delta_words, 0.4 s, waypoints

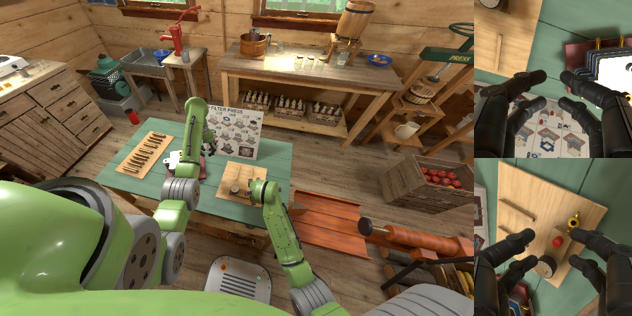R 85 727 340, -6 89 44, 12 45 -89, 39, tips 19 -28 147, 18 27 146, -18 27 146, -18 -28 147. L -149 620 500, 0 100 0, -100 0 -5, 14, tips 18 15 146, 18 -15 146, -18 -15 147, -18 15 147. Base. Camera 841, 0 80 60, 100 0 0

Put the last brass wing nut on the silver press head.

R left 8 down 45 away 1 tipaway 0t500500500i500500501m500501501r500500500 L right 0t500499500i500499501m500500500r500500499 B500500500
